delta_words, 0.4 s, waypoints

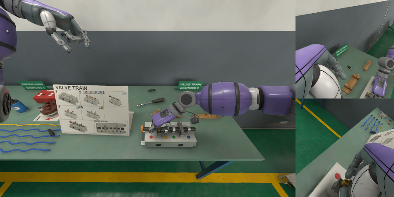R 58 464 262, -4 100 -1, -99 -4 -17, 9, tips 17 30 106, 18 64 108, 6 43 74, -10 40 66. L -224 88 345, 49 77 -40, -64 0 -77, 25, tips 15 -19 125, 15 -75 125, 6 -43 74, -10 -40 66. Base. Head 0 42. Camera 576, 0 67 74, 100 0 0

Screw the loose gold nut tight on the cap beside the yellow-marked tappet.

R left 3 down 1 near 2 ccw 45 open 1t500499500i500500500m500500500r500500500 L left 1 close 1t500500500i500500500m500500500r500500500 B500500500 E500500
